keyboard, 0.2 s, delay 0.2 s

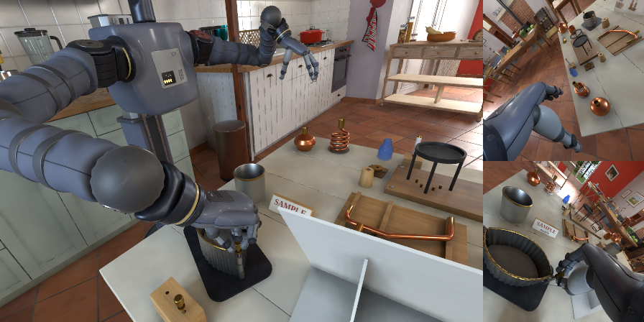R -37 316 290, 8 100 3, 86 -8 51, 4, tips 15 36 124, 24 55 125, 6 56 125, -10 43 57, -22 41 51. L 190 163 906, 0 100 0, -87 0 49, 96, tips 15 12 123, 21 -106 124, 4 -106 125, -12 -107 122, -28 -104 102. Camera 1181, -4 48 88, 100 9 0

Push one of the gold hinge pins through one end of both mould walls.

R> f5 x4
